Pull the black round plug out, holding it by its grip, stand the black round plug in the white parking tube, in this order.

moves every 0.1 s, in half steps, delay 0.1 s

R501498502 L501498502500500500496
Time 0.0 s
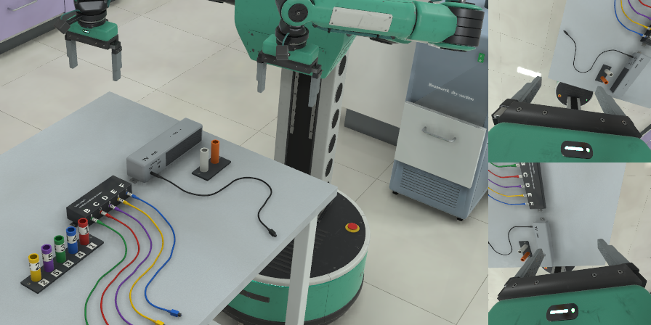C535 R423739671501600500410500543110e401697761 L533727633500600500410500544110e624687649

L493506503502496499500
L476520506504492498492
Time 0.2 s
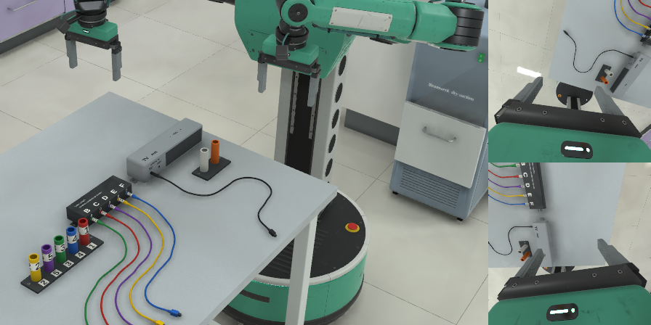C535 R423739671501600500410500543110e401697761 L532727633500600500410500543106e623687649

L456538509507484497500
L436552513511476495486
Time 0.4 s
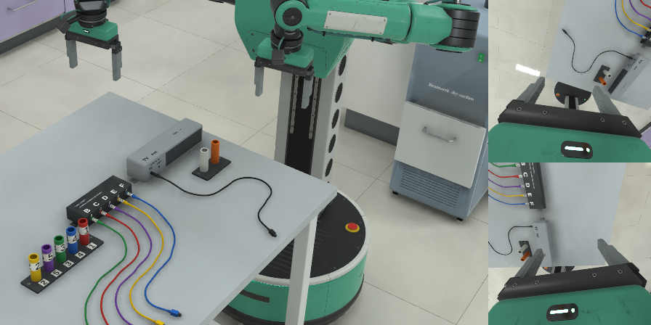C535 R423739671501600500410500543110e401697761 L528731634502600503407500538098e618688648

L423564515515472495500
L420568516516470497485e415528486
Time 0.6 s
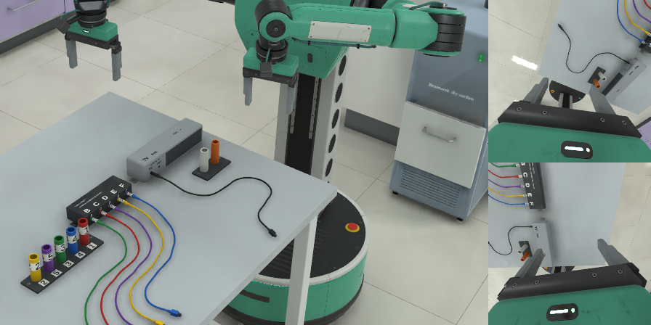C535 R422739671501600500410500543110e401697761 L519738635503600509404501528084e609691646

L420570516518466496500e416532489
L420568516519464498485e417540491
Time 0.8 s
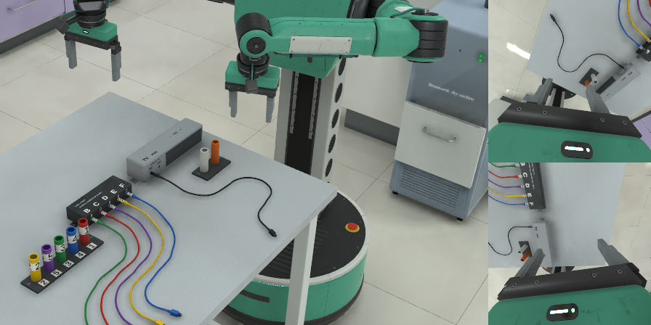C535 R422739671501600500410501543110e401697761 L512744636503599514402501519069e605692645

L418572517520464500500
L418572517521462502487
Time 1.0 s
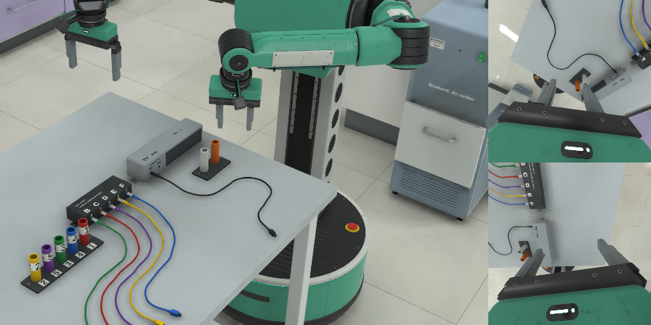C535 R422739671501600500410501543110e401697761 L503752638502598522400501506054e596696644

L418572517521458504500
L418574517524454505491
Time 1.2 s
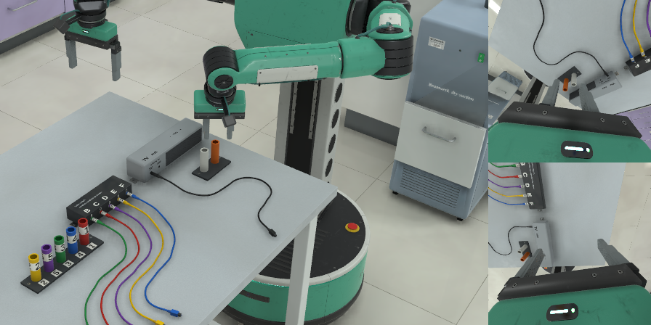C535 R422739671501600500410501543110e401697761 L492762640496595532401501487040e585705644

L420576516526450508500
L421576515527446512496
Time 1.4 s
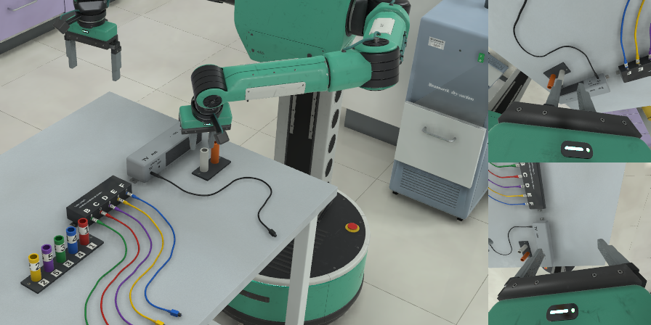C535 R422739671501600500410501543110e401697761 L485768642491592538404501474032e582709644

L427572513527442516500e488572497
L435566511527438521500e508564494
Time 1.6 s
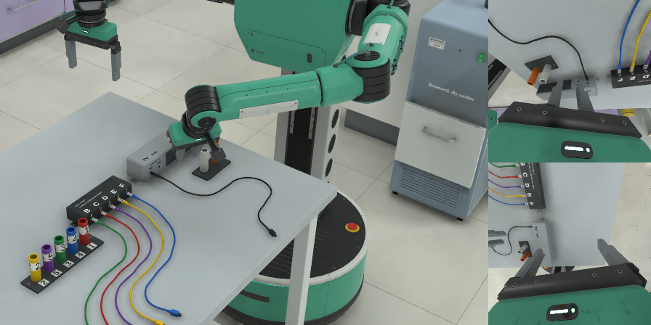C535 R422739671501600500410501543110e401697761 L474778644475586545414501450028e578720643

L449554508523442522500e525560493
L467542504520450520500
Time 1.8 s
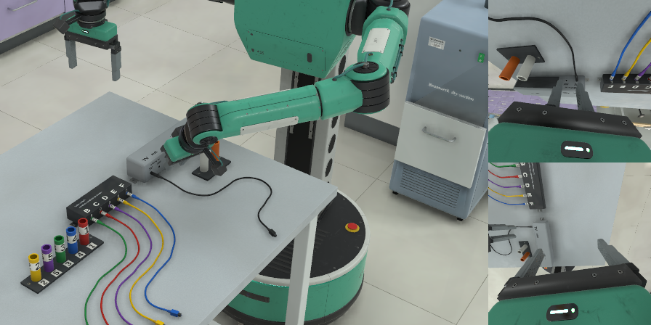C535 R422739671501600500410501543110e401697761 L468785645459579545427500432028e580726642

L481526502514462518500
L492516501508472514500
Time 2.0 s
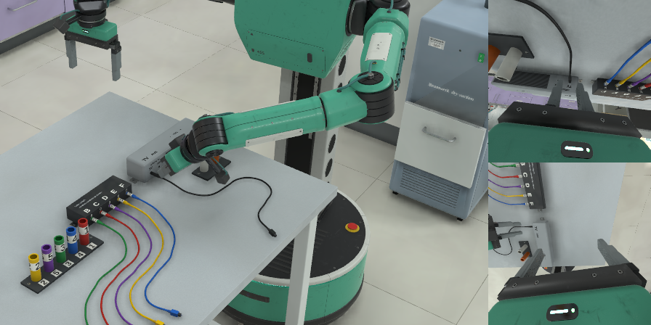C535 R422739671501600500410501543110e401697761 L465788645448574543437501422028e584731642

L497506499504484509500
L500502500
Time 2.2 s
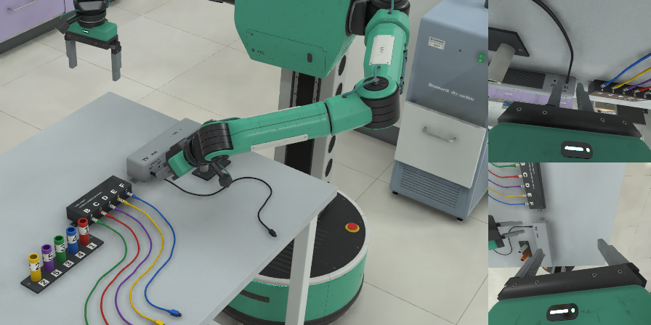C535 R422739671501600500410501543110e401697761 L464790645442571540443500418028e586732641

hold
hold
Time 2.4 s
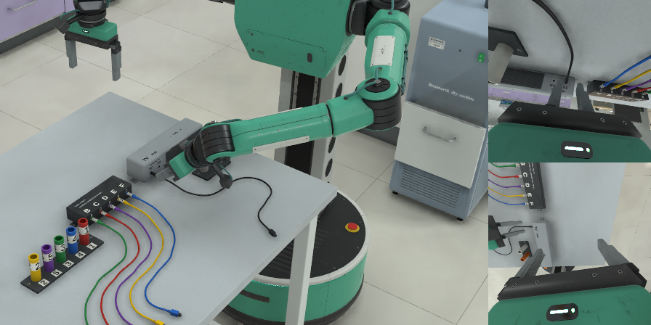C535 R422739671501600500410501543110e401697761 L464790645442571540443500418028e586733641

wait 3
L505496502
L505494502
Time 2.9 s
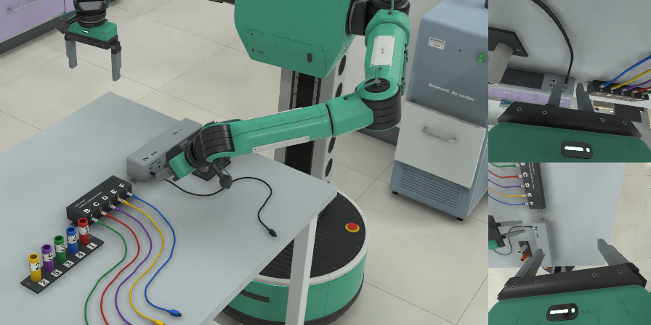C535 R422739671501600500410501543110e401697761 L464790645442571540443500418028e587732641

hold
hold
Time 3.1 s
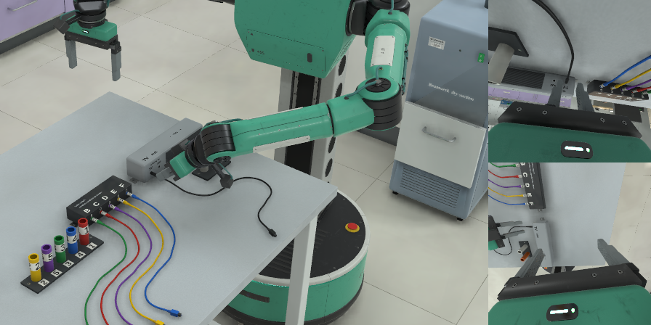C535 R422739671501600500410501543110e401697761 L465789645442571540443500418028e587732641

L502502504
L493512514
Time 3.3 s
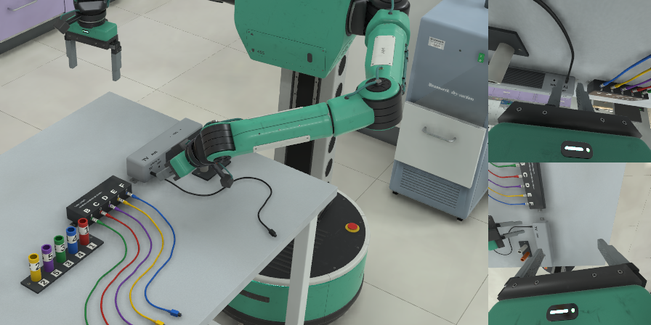C535 R422739671501600500410501543110e401697761 L465789645442571540443500418028e587732641

L484522523500500500493
L482524523
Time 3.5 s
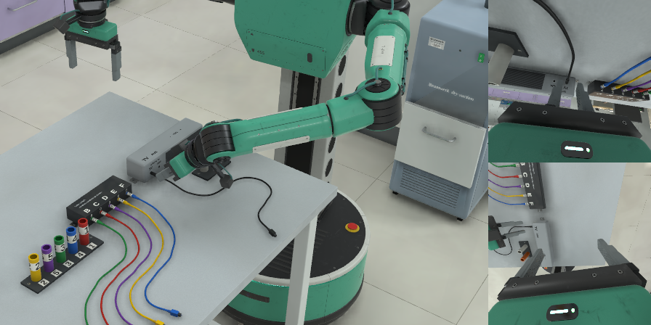C535 R422739671501600500410501543110e401697761 L464791646442571540443500418028e586733641

L486522517500500500496
L490514513
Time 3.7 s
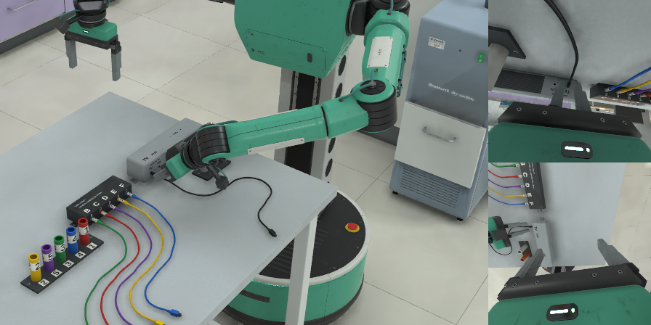C535 R422739671501600500410501543110e401697761 L462793648442571540443500418021e584734642

L495508509
hold
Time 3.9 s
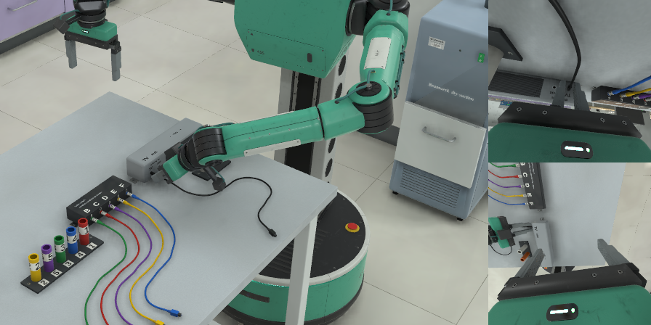C535 R422739671501600500410501543110e401697761 L460795650442571541443500418017e582736642

hold
L503498501500500500483
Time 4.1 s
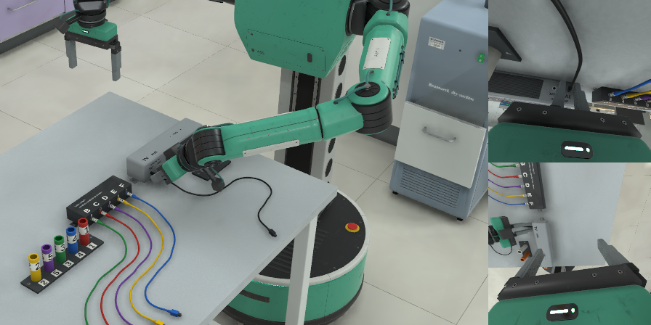C535 R422739671501600500410501543110e401697761 L460796650442571541443500418017e582736643

hold
hold
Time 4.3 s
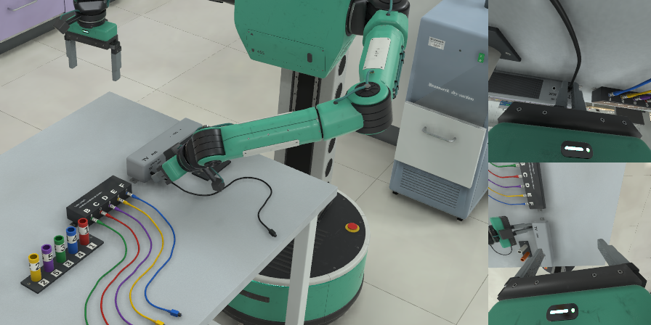C535 R422739671501600500410501543110e401697761 L460796650442571540443500418006e582736643

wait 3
L508498499
L514498496
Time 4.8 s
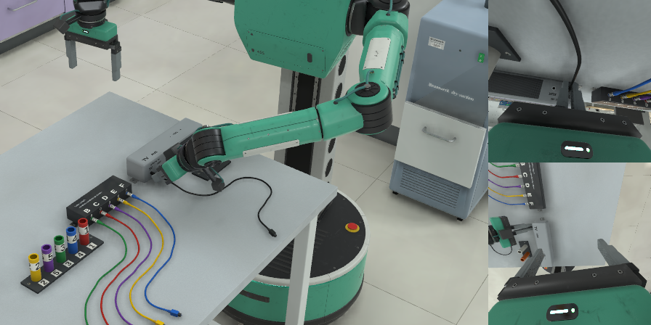C535 R422739671501600500410501543110e401697761 L460796650442571540443500418006e582736643

L520498491
L525498487499500498500
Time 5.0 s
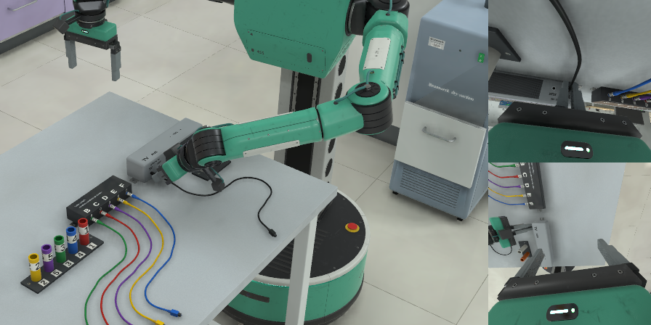C535 R422739671501600500410501543110e401697761 L460796650442570540443500418006e583736642

L527498486
L521498488
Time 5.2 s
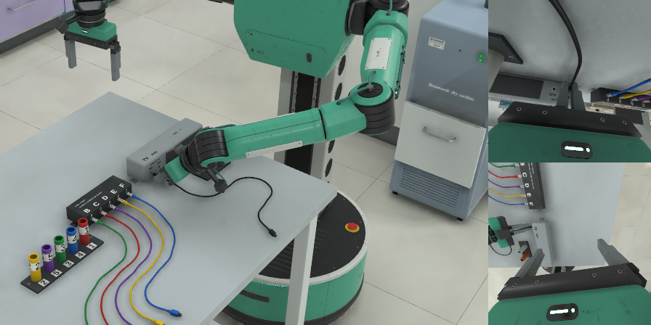C535 R422739671501600500410501543110e401697761 L463796648442571540443500418006e585736642

hold
R501498502 L504498498
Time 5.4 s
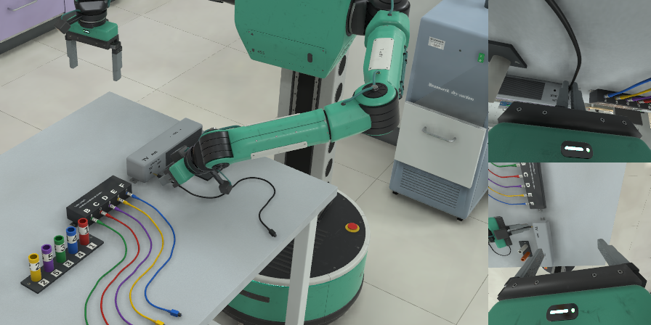C535 R423739671501600500410501543110e401697761 L465796647442571540443500418006e586736642

hold
hold
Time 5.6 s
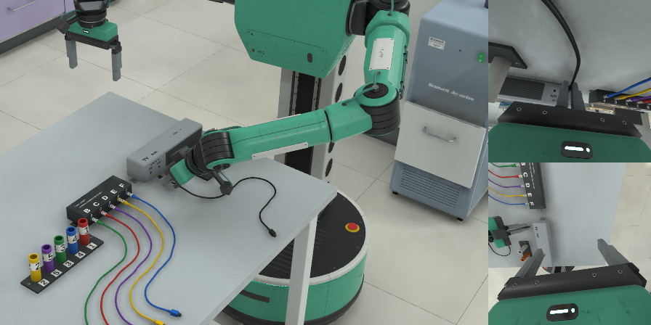C535 R422739671501600500410501543110e401697761 L465796647442571540443500418006e586736642

L506480499491504495500
L509462500481506487500
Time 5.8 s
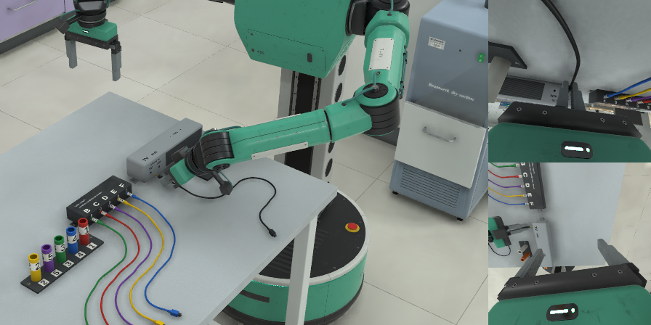C535 R423739671501600500410501543110e401697761 L465796647443572540443500418006e586734642

R502498504 L516446506471510478500
R502498504 L522438510463514471500e464386512
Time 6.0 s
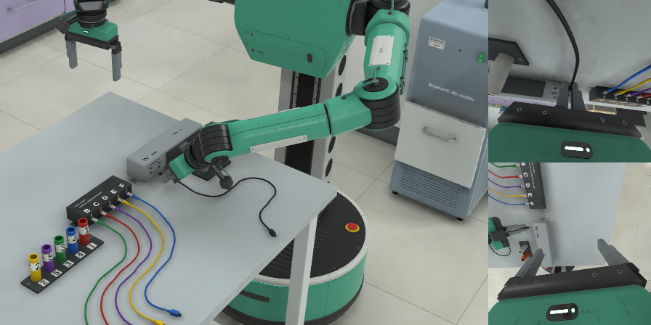C535 R423739671501600500410501543110e401697761 L466791647448578535440497420006e584724642

L529434516459518466500
L535438519456518465500
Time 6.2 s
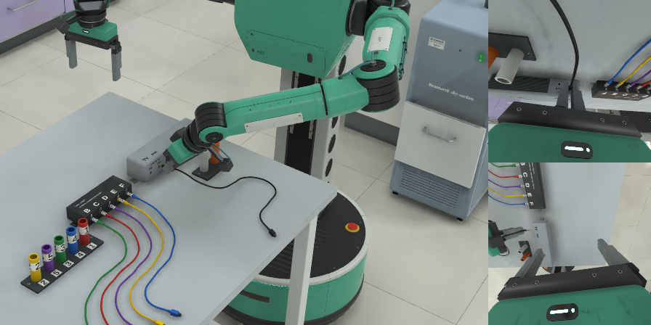C535 R423739671501600500410501543110e401697761 L468785648460588525435492424006e580711644

L540448526453518464500
L544456529453516464500
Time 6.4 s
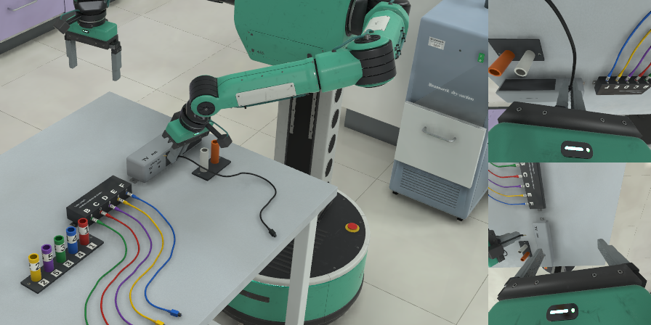C535 R422739671501600500410501543110e401697761 L472778650473595512429488430006e576698648

L544464531455516463500
L543472533455518463500e446420557
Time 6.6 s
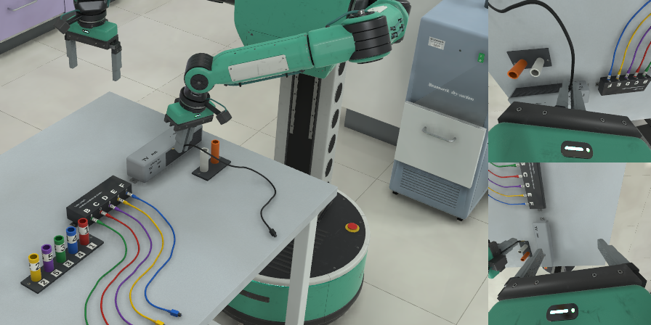C535 R423739671501600500410501543110e401697761 L475775652483598500425487435006e574693650

L541480532455518463500e439428564
L540484530455516463500
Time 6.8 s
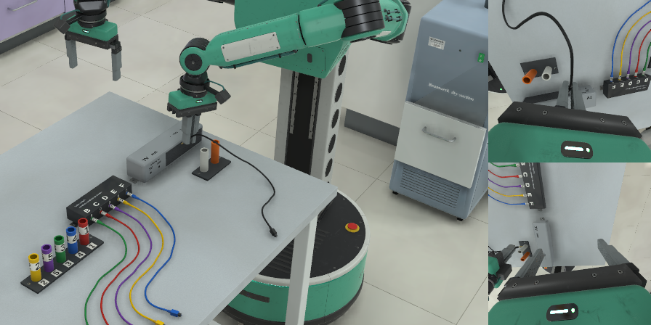C535 R423739671501600500410501543110e401697761 L481772656498598480418487445006e566680660

L536492526455516463500
L529498522456518465500
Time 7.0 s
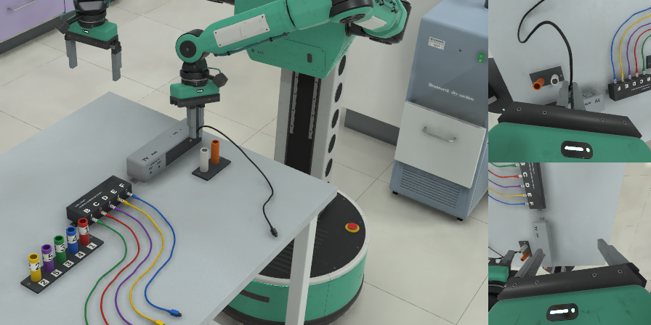C535 R422739671501600500410501543110e401697761 L485770659510592463413490452006e559674667

L522502514460516470500e436500544
L515504509467512475500e452528515
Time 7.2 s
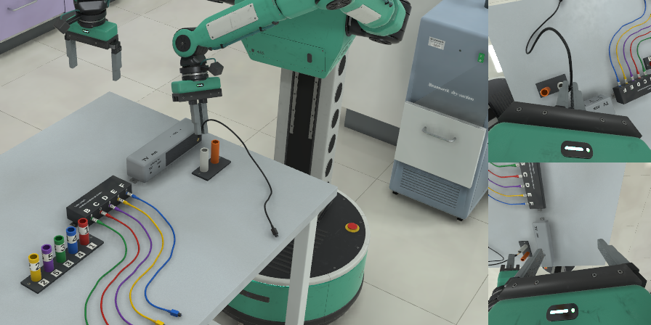C535 R422739671501600500410501543110e401697761 L487771661518583448409494459006e552673673

L509506505476508480500e464534503
L505504502484506488500e473526503
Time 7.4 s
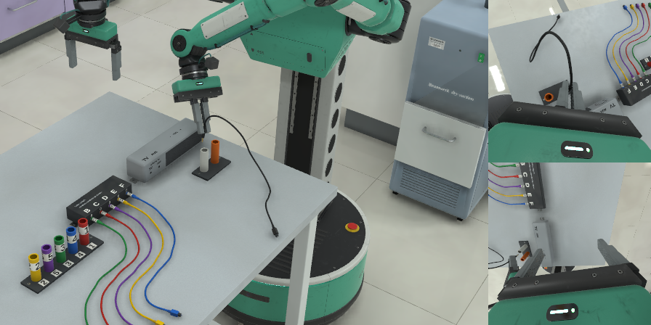C535 R422739671501600500410501543110e401697761 L489771662523575438407498463006e548677673

L503500501490504493500
L503498503
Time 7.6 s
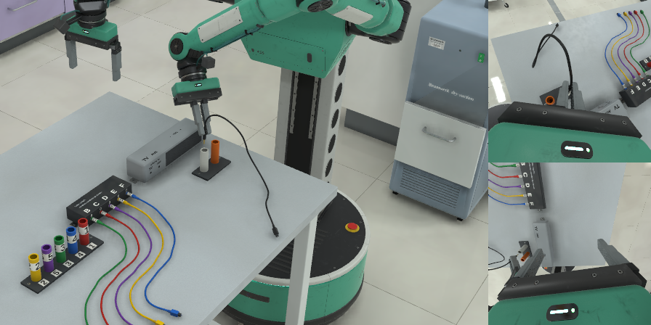C535 R422739671501600500410501543110e401697761 L489772662524571434406500465006e547678674

hold
hold
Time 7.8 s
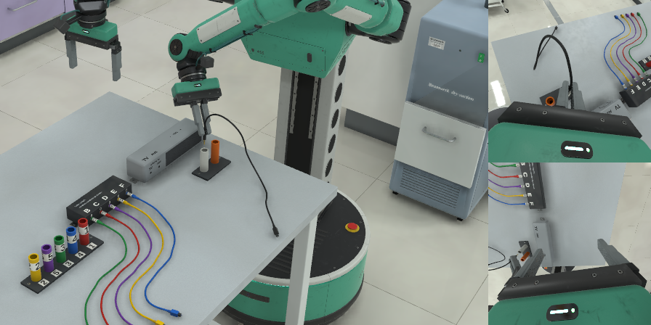C535 R422739671501600500410501543110e401697761 L489772662524570433406500466006e547678674

hold
hold
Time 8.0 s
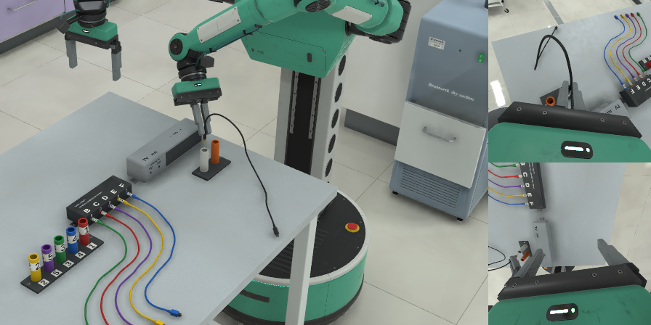C535 R422739671501600500410501543110e401697761 L489772662524570433406500466006e547678674

hold
hold
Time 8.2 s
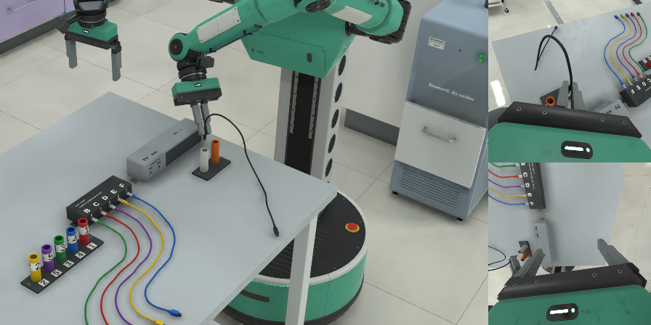C535 R422739671501600500410501543110e401697761 L489772662524570433406500466006e547678674

hold
hold
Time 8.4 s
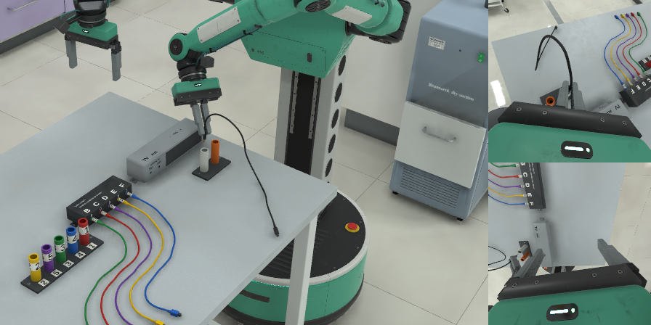C535 R422739671501600500410501543110e401697761 L489772662524570433406500466006e547678674

hold
hold
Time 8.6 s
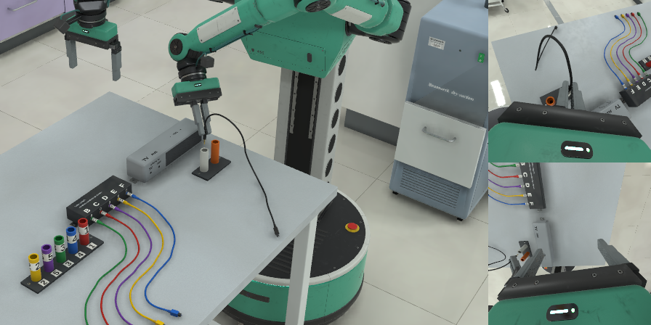C535 R422739671501600500410501543110e401697761 L489772662524570433406500466006e547678674

L502504499e501516488
L504512498e502528479
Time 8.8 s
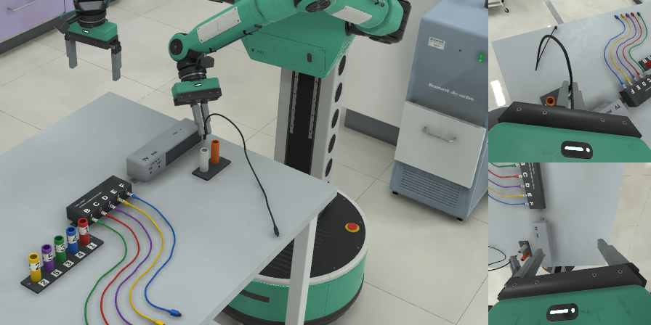C535 R422739671501600500410501543110e401697761 L489772662524570433406500466006e547679673

L504522498e501540473
L502528499
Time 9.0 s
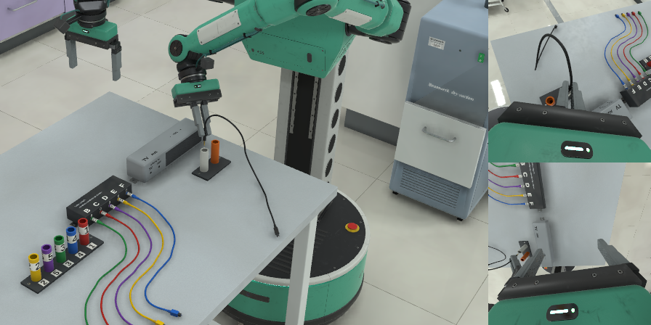C535 R422739671501600500410501543110e401697761 L489774661524571433406500466006e547682670

L503532501
L503530503
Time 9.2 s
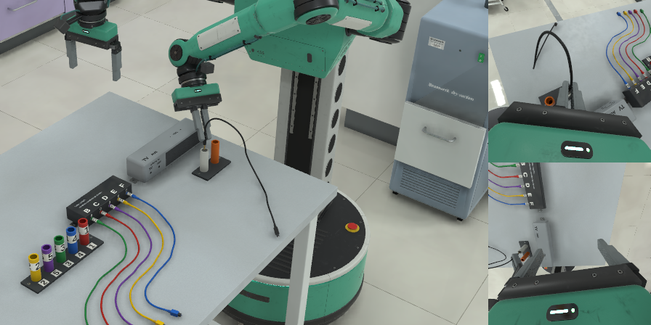C535 R423739671501600500410501543110e401697761 L489777661524571433406500466006e546685669

L503522501e494524492
L503512501500500500510e501524487
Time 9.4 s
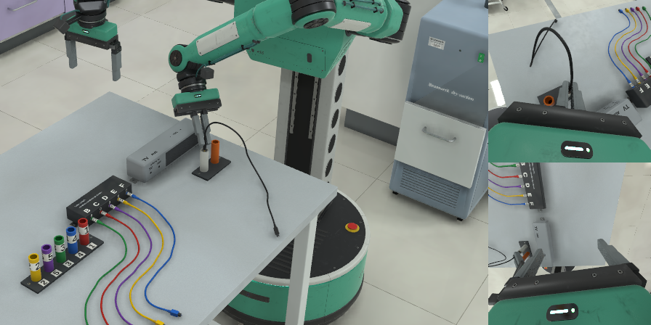C535 R422739671501600500410501543110e401697761 L489780662524570433406500466006e545687669

L503504501501500502509e501518488
hold
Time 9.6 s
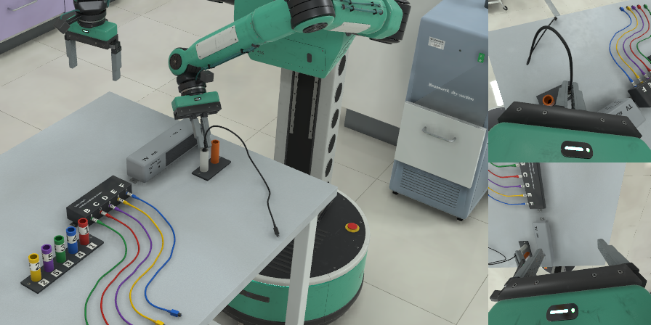C535 R422739671501600500410501543110e401697761 L489782661524571433406500466016e546689668

L503498501500500500500
hold
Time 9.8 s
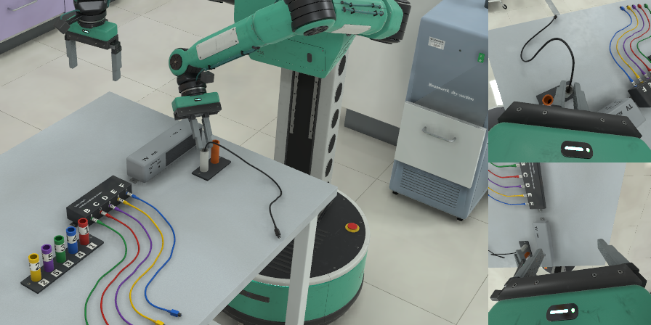C535 R423739671501600500410501543110e401697761 L489782661524571434406499466015e546689667

hold
hold
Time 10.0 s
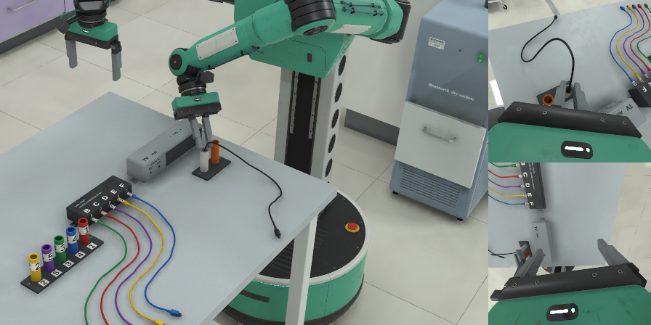C535 R422739671501600500410501543110e401697761 L489782662524571434406500466015e546689667

hold
hold
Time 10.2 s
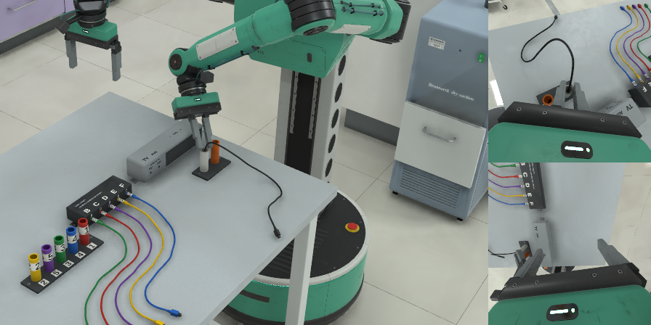C535 R422739671501600500410501543110e401697761 L489782661524571434406500466015e546689667

hold
hold
